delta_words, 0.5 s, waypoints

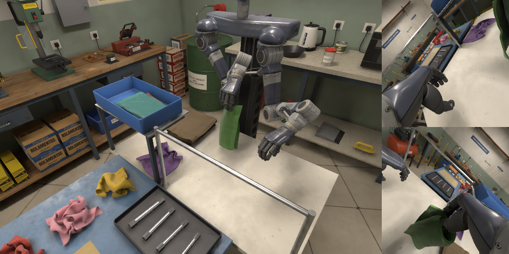R 164 565 929, -10 98 -17, -52 -20 -83, 2, tips 15 39 124, 21 54 126, 4 56 125, -12 45 120, -28 50 110. L 299 674 713, -16 97 -16, 93 20 30, 50, tips 15 -14 124, 21 -79 125, 4 -80 125, -12 -80 122, -28 -82 110. Base. Camera 845, -3 58 81, 100 5 0

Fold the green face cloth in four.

R right 24 down 16 away 62 tipaway 3 ccw 10 tipright 2 close 2t505538479i498475488m500489494r500499500 L right 0t500500500i500500500m500500500r500501500l500500500 B500500500
